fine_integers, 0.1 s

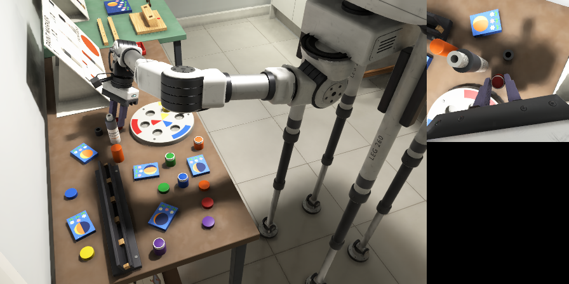R 667 -404 797, 35 14 -93, 37 -93 0, 28. Base. Camera 870 481 1534, -39 -60 -70, -84 54 1
66682,-40351,79684,-29593,-5718,-5840,2844,0,0,0

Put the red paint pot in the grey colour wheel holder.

66039,-40058,83385,-29600,-5724,-5831,1971,-11,3,0
